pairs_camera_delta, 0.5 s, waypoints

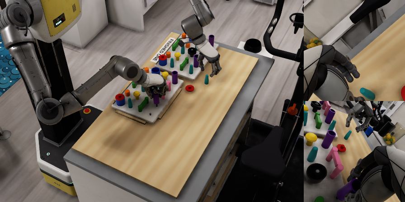R 18 -29 1762, 7 67 74, 95 -27 15, 20, tips 15 31 134, 25 67 135, 6 67 135, -12 47 60. L 259 -140 1879, 4 69 72, -80 -42 44, 38, tips 14 -23 134, 25 -78 135, 7 -78 135, -11 -44 71. Base. Camera 2190, -5 -69 -72

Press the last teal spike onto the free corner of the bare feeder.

R: position x=+1 y=+6 z=+6 grip=-14 thumb thumb_x=+0 thumb_y=+14 thumb_z=-4 index index_x=-1 index_y=-7 index_z=-2 middle middle_x=+1 middle_y=-7 middle_z=-3 ring ring_x=+0 ring_y=-1 ring_z=+0 | L: position x=+0 y=+13 z=+13 grip=-9 thumb thumb_x=+1 thumb_y=-5 thumb_z=+0 index index_x=+1 index_y=+5 index_z=+0 middle middle_x=+0 middle_y=+4 middle_z=+0 ring ring_x=+0 ring_y=+0 ring_z=+0 | base forward=+0 left=+0 turn_left=+0.0
